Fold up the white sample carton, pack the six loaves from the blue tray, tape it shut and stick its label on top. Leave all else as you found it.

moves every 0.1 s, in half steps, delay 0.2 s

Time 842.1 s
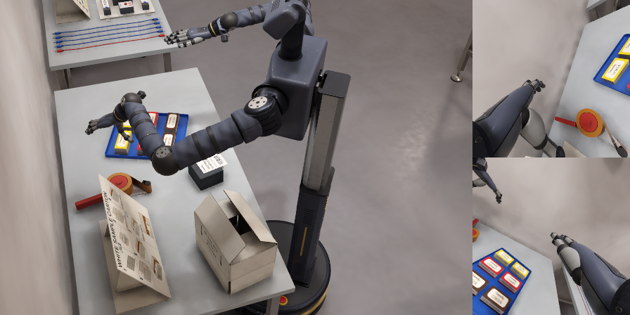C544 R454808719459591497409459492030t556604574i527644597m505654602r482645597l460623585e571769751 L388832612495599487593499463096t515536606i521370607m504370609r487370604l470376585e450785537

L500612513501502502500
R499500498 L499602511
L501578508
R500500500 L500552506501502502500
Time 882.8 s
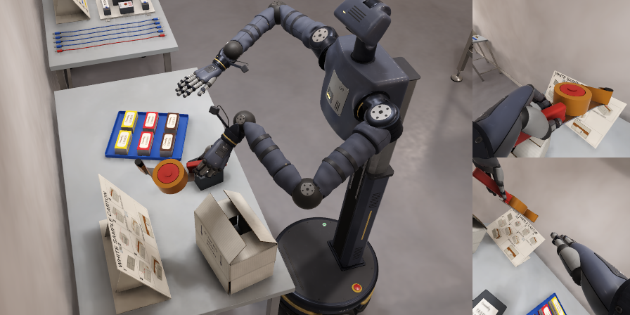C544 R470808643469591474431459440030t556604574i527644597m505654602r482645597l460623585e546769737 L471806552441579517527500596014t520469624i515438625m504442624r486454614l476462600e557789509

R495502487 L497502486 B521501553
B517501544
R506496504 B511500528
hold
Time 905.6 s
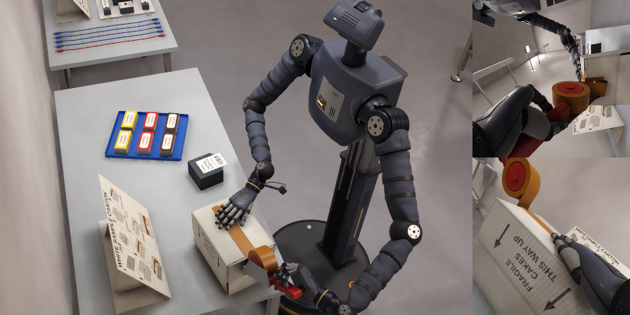C544 R507873543473589464445455429030t555604575i526644597m504654601r482645597l460623585e523829658 L535836465406531514501545411014t530477624i517448623m505448622r492466605l473478580e630807487

L498490494487510500500e483504499
Ri499496504m500495505 L502486489480512496500e484500495
Rt502499500r503494506l499500499 L506472481474512492500t484465486i502511495e495490491
Rm499495506l499501498 L509458476475508489500t483467487i502513495e507480489
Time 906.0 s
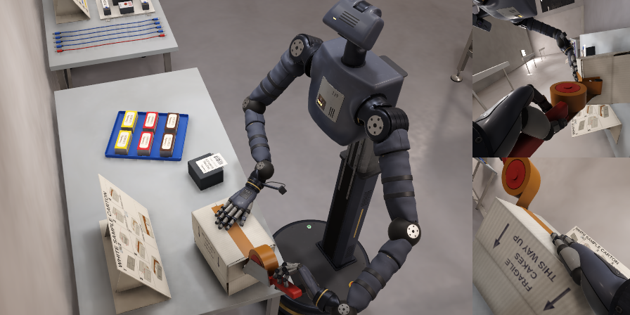C544 R506873543473589464445455429030t555604575i527644597m505653602r483645597l461622586e523829658 L535836464407534516498537407012t531473624i516445623m505446622r492466605l474479580e629806487

Rl499501498 L509444476477502489500
Rt501499501r502494506 L509438478477500489500
Rl498501497 L510434480479500488500
Rl498501497 L507430478482500489500
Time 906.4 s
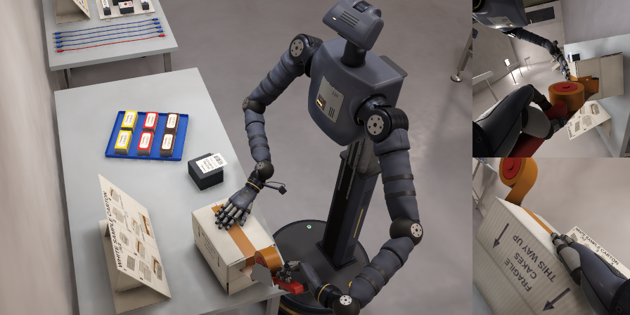C544 R506873543473589464446455429030t555604574i527643597m505653602r483644598l461622587e523829658 L537828460411544513495519402012t531472624i516444624m505445623r492466605l475479580e630802484

Rt501499501m498495505r502494507l498502496 L507428478482500489500
Rl498502495 L506428481484500491500
Rt501500501l498503494 L506440485489500493500
Rr502494506l499503493 L502458489492500496500
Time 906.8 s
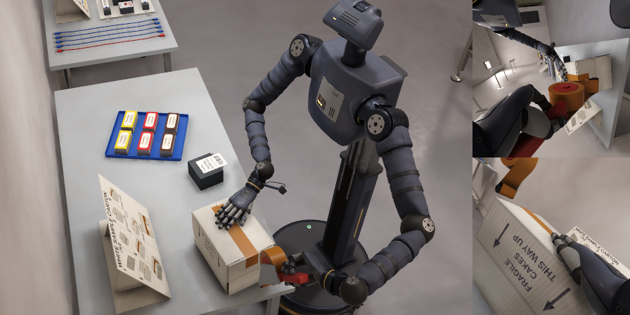C544 R506873543473589464446455429030t555604574i527643597m505654602r483644598l460622586e523829658 L539816456415552506496505400012t531472624i516444624m505445623r492466605l475479580e634793480

Rt501499501l500503496 L500478494
Rt499500501i499496504l501501499 L497492497500500500500
Rl501498504
Rt501499501i499496505
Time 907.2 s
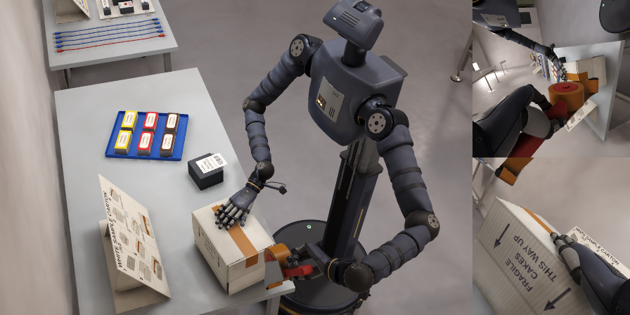C544 R507873543473589464446455429030t556604574i526644596m504654601r482645597l459625581e523829658 L541804453417556501496495400012t531472624i516444624m505445623r492466605l475479580e634787478

Rm500495506l501499502
Rt502499501
R498524507t501499501l500501499 L496494499500500500500
R494518508509500495500 L491480505499500498500e501486496
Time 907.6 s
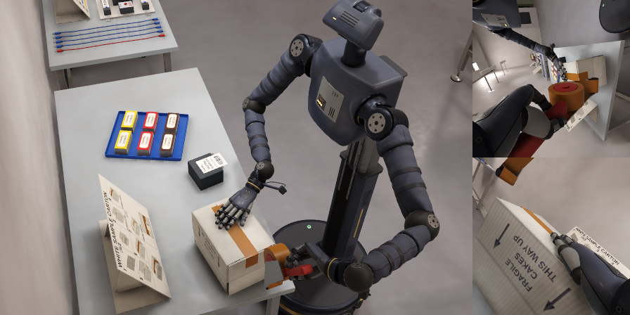C544 R506873543473589464446455429030t556604574i526644596m504654601r482645597l460624584e523829658 L541804453417556501496495400012t531472624i516444624m505445623r492466605l475479580e634787478

R487506513509498495500t502499500 L483458512
R481492517t501499500 L476434523499500498500
R477482514507498496500t499500500m498496504r501496505 L465420535497498497500
R483480506t498501500m498496504r500497503 L455416547494498496500
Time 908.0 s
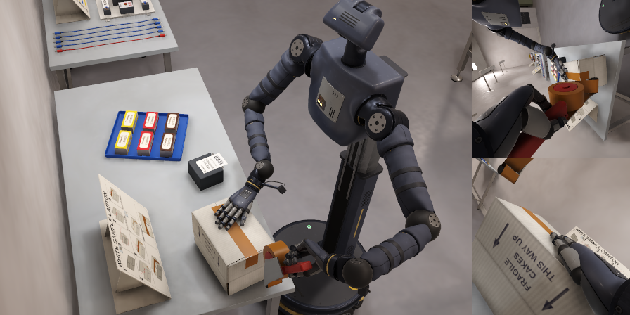C544 R506872544474590465446456428030t557603575i527643598m505653603r484644599l460624584e522828659 L540800454418557500496494400012t531472624i516444624m505445623r492466605l475479580e634785477

R494482494i500502498m499499500r500498502 L446426559495498498500
R502486482501500497500i501503496m500503496r498504496 L442438564495498498500
R509494476i501503496m501505495r498505494e494498475 L438454572495498498500
R512498473m501504496r498505495 L433468578495498498500e444498498
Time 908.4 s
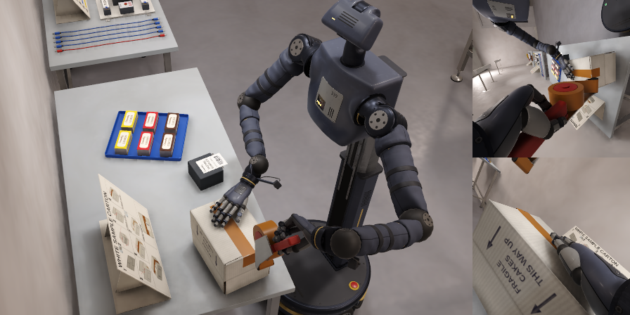C544 R502869545475591467446459426026t556603575i526640601m504648608r485639604l460624584e518825659 L530784463420559497497490401012t531471624i516444624m505445623r492466605l475479580e627782475

R512502475r499502497 L432480585495498498500e443498500
R512504479 L433486588495498498500
R512504485 L436492591495498498500
R509502490 L439494593495498498500
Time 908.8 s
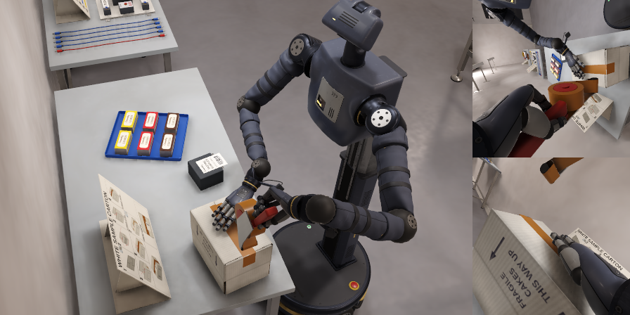C544 R504868539476591467446459426029t556604575i527643597m505653602r482645598l460624584e518825654 L516777479422562492498485401012t531471624i516444624m505445623r492466605l475479580e615782474

L441494594495498498500
L444494595495498498500
R500500500 L446494596495498498500
L449494600495498498500
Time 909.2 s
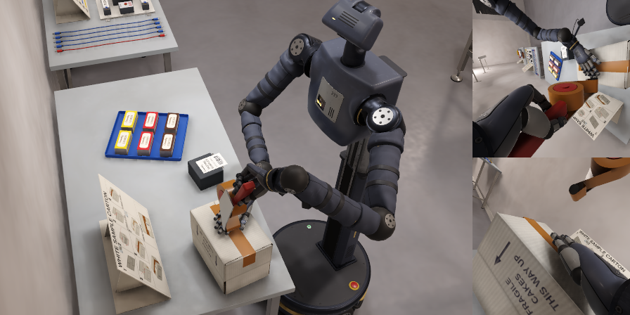C544 R506869537476591467446459426029t556604575i527643597m505653602r482645597l460624584e519826651 L503776498424564488499480402012t531471624i516444624m505445623r492466605l475480580e600782477

L454496600494498496500
L456496601494498496500
L459496603493498498500
L461496604493498498500
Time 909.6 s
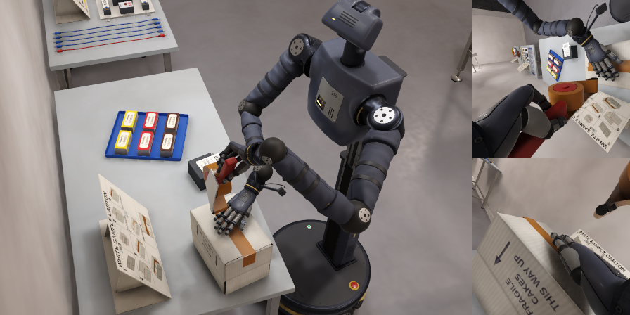C544 R506869536476591467446459426029t556604575i527643597m505653602r482645597l460624584e519826651 L492775519426565483500476403012t531471624i516444624m505445623r492466605l475480580e584781482

R501500502 L464498605494498496500
R501502502 L467500606494498496500
R501506502 L471504607492498496500
R503512501 L475508608492498496500
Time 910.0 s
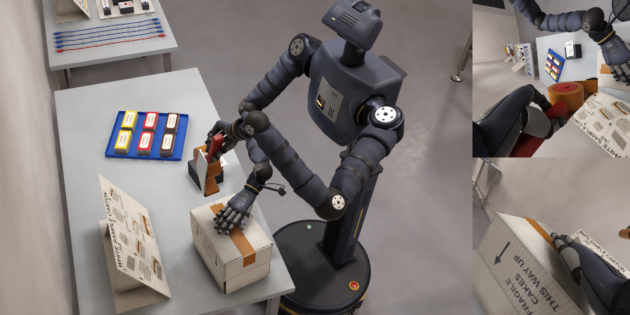C544 R506869537476591467446459426029t556604575i527643597m505653602r482645597l460624584e519826651 L483775541429567478501470405012t531471624i516444624m505445623r492466605l475480580e568777491

R502520499 L478514603492498496500
R500528500 L482522595492498496500
R500530500 L486526577495498498500
R503530501 L490522552495498498500
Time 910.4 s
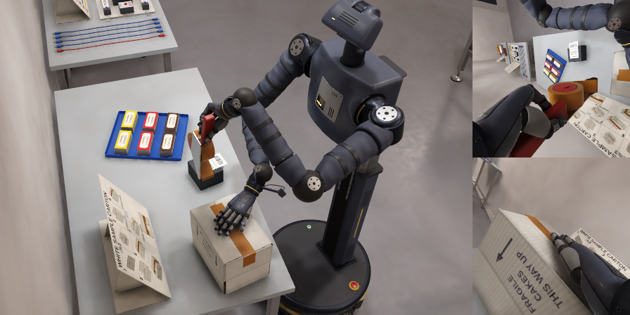C544 R506871537476591467446459426029t556604575i527643597m505653602r482645597l460624584e520827651 L477777560431568474501465406012t531471624i516444624m505445623r492466605l475480580e554773505

R503528501i500499502 L494514525
R501528502t501499501m500497504
Ri501498503l500499502
Rt501498502m500496505
